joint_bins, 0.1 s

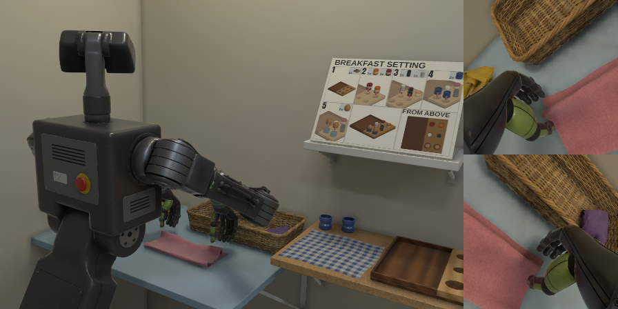R joints 58 18 -75 84 43 -79 59, 500 -29 62, -30 -1 -95, 95 8 -30, 46, tips 15 16 124, 21 77 125, 4 77 125, -12 77 121, -27 80 109. L joints 37 33 -43 93 36 -84 37, 501 201 61, -30 -1 -95, -95 0 30, 46, tips 15 -16 124, 21 -77 126, 4 -77 125, -12 -78 121, -28 -79 109. Torso joints 474. Base. Camera -708 -872 707, 81 53 -23, 55 -83 2

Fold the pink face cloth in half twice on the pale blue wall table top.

127 133 128 136 128 132 122 121 128 128 128 128 128 128 128 128 128 128 128 128 128 128 128 126 136 131 133 135 133 115 120 128 128 128 128 128 128 128 128 128 128 128 128 128 128 128 128 128 128 128
